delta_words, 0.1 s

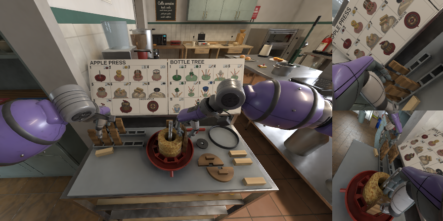R 78 350 295, 2 100 -2, -92 3 40, 22, tips 15 28 124, 22 65 126, 6 64 125, -10 42 59. L -259 341 318, -25 97 -2, 7 0 -100, 54, tips 15 -8 124, 24 -77 126, 6 -78 125, -10 -40 66. Base. Head -12 38. Camera 517, 0 62 79, 100 0 0

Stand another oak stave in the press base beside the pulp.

R right 1 up 12 near 1 open 1t500500500i501501499m500501500r500499505 L right 15 down 23 away 24 tipleft 1 close 20t500489500i500510500m500511500r500500500 B500500500 E500500
